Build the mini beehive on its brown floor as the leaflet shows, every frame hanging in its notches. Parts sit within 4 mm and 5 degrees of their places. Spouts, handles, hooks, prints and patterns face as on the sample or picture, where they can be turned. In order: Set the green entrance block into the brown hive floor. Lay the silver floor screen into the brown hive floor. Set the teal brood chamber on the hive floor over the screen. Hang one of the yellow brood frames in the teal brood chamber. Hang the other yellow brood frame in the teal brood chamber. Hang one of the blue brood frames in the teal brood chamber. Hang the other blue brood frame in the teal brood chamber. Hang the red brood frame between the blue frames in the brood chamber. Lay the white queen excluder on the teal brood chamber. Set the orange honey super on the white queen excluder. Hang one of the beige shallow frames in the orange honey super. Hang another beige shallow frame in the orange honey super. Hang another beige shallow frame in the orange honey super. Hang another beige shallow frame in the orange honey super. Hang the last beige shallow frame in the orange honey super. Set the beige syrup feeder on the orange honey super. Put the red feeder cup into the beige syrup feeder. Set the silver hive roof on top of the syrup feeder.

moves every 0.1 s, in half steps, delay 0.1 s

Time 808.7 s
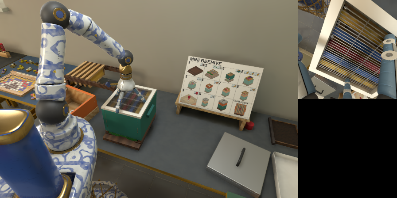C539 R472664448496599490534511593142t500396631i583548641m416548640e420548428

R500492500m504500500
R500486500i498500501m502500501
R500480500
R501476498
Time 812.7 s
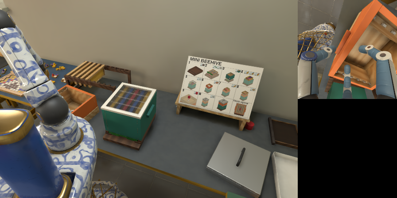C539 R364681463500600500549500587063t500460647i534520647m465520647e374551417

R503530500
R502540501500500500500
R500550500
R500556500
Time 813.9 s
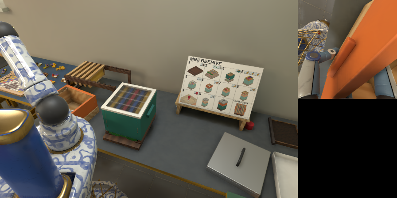C539 R365703463505600507548492587036t500473645i522513644m478513644e364565429

Rt500523491i474484485m526484485
Rt500519492i480486488m519487488
R500500500t500515495i488488493m511489493
Rt500519491i485485489m514486489
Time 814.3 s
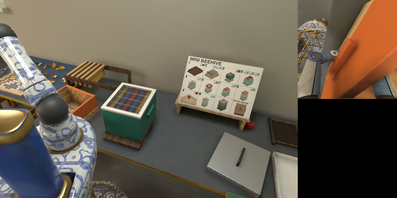C539 R365704463506599509548489587016t500479643i508511641m492511640e363566429

Rt500520491i484484488m515485488
Rt500521490i484484486m516485487
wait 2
R501494498504500498500
R500486497508500496500
R497464498507500498500
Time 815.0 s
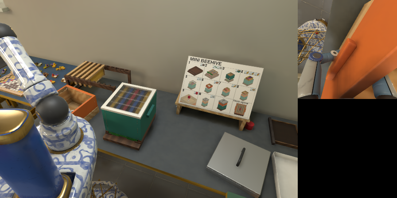C539 R365704463507599510548488587014t500479643i506511640m493511640e362566427

R500440500507504498500
R502412501507510498500
R503384500505518496500
R504376501506528495500
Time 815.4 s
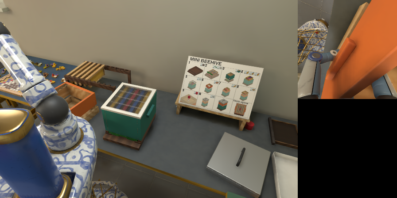C539 R365694463506599511551487585013t500478643i506509640m494509639e364559419

R509382502506534495500e506466404
R514388505506536495500e512474421
R520388510505538494500e523474437
R535392514506538492500e531476453
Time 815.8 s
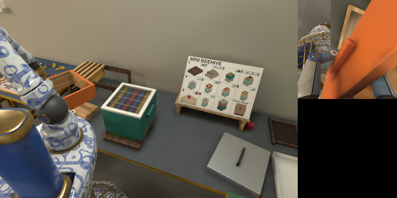C539 R366670463508599508569489572013t500478643i506509640m494509639e369549402

R551400519506538492500e533480467
R572424525506538492500e525488487
R589450528506538492500e516496502
R599470528505536494500e509502514
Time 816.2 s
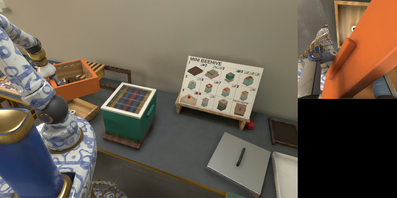C539 R377651467510599505586489550013t500478643i506509640m494509639e378543396

R606478526503536492500e503504522
R609484518503536490500e503504522
R609482513503536490500
R609478505504536491500
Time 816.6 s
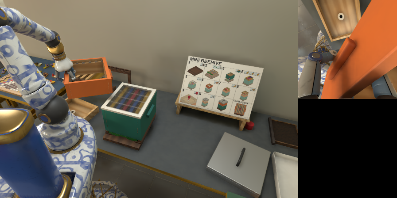C539 R402647471511599501597489523013t500478644i506509640m494509639e383542402

R607478501502536491500
R608484497502536491500
R609488495502536491500
R609492490500536490500
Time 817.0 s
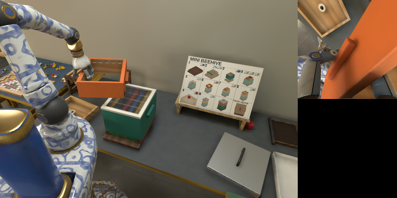C539 R422644471510599499599490499013t500478643i506509640m494509639e387542406

R608498487499536489500
R604510489499534489500
R593520490500530490500
R563526493499518492500
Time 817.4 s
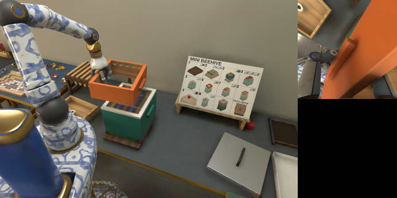C539 R447646468510599496595489471013t500478643i506509640m494509639e392545419

R534526496
R513514500
hold
R501494498
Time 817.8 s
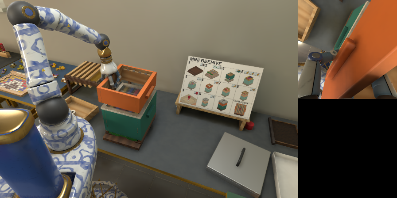C539 R453651467510599495593489466013t500477644i506509640m494509639e394547424

hold
hold
R500498500497502488500
R503502500495502484500
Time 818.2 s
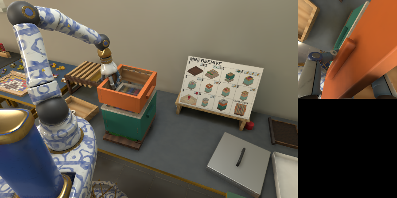C539 R454651467511599496593488466013t500477644i506509640m494509639e393547424

R501508498
R501514498
R501518498
R503520500
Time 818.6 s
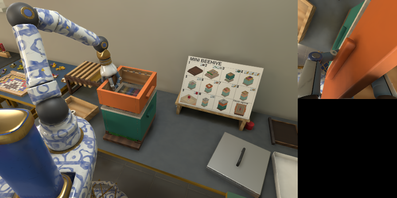C539 R454655467515599494592484465013t500477644i506509640m494509639e392549427

R503518500
R501522498i486488488m513488489
R500514500t500514494i494493494m505494495
Rt500497501i513504504m487504505
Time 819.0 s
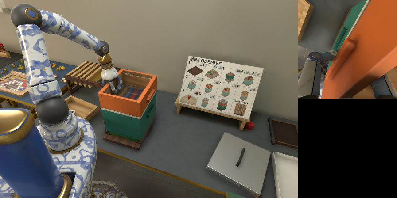C539 R455660467515599494592484465013t500478644i506509640m494509639e393550430

Rt500484503i526512507m474512507
R498504499t500482503i529513507m471513507
Rt500484502i527511504m473511504
Rt500494501i520507501m480506501
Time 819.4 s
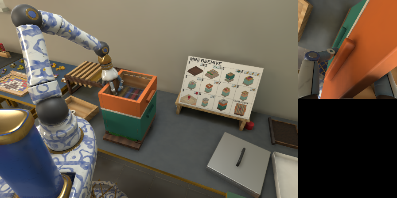C539 R455660467516598494592483465056t500462647i529519647m471520646e392551430

Rm486503500
R497498500500500500500t500502500i507502499m492501499
R497492500502500504500i502500499m498500499
R497488500504500508500i499498499m502499499
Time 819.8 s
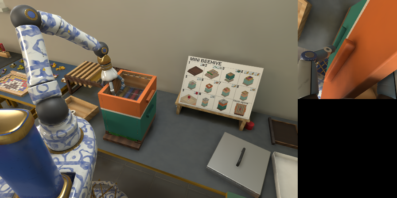C539 R454660467516598494592483465079t500459647i545524647m455524647e392551429

R499488502504500511500i494497500m505498500
R499488502503500512500i491497501m508497501
R499488502503500510500m508497501
R497488500504500511500i495498500
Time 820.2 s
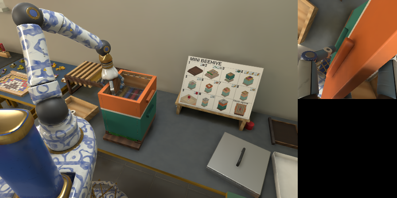C539 R454657467508600497593491465070t500460647i539522647m460522647e396548427

R497488500504500511500
R499484502503500510500
R499476502i499500500m501500500
R498462499
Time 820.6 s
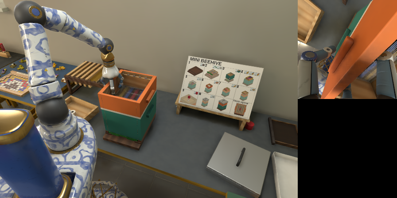C539 R453655468502600499594498465065t500460647i535520647m464520647e399547426

R498444499
R500430500e498484463
R499424502e499484462
R497432500e504486465
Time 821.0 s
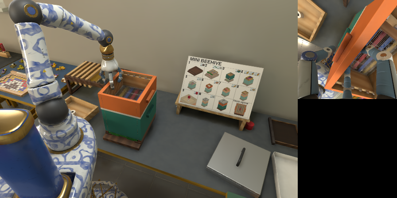C539 R453644467501600499594498465064t500460647i535520647m465520647e399543419

R500450500
R500470500
hold
hold
